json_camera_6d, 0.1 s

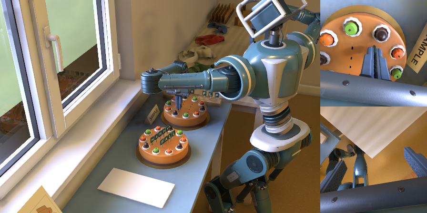R 527 -344 2060, 1 86 51, 78 -33 53, 110. L 92 -3 1908, 1 85 52, -94 -17 29, 3. Base. Camera 1070, -1 -86 -51
{"right": {"position": [0.527, -0.344, 2.060], "rotation": [-0.623, -0.396, 0.675, 0.782, -0.326, 0.531], "gripper": 0.110}, "left": {"position": [0.092, -0.003, 1.908], "rotation": [-0.340, 0.494, -0.800, -0.940, -0.170, 0.295], "gripper": 0.003}, "base": [0.000, 0.000, 0.000]}

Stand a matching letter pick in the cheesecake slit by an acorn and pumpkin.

{"right": {"position": [0.527, -0.344, 2.061], "rotation": [-0.623, -0.395, 0.675, 0.782, -0.326, 0.531], "gripper": 0.110}, "left": {"position": [0.092, -0.003, 1.909], "rotation": [-0.340, 0.494, -0.800, -0.940, -0.170, 0.295], "gripper": 0.013}, "base": [0.000, 0.000, 0.000]}
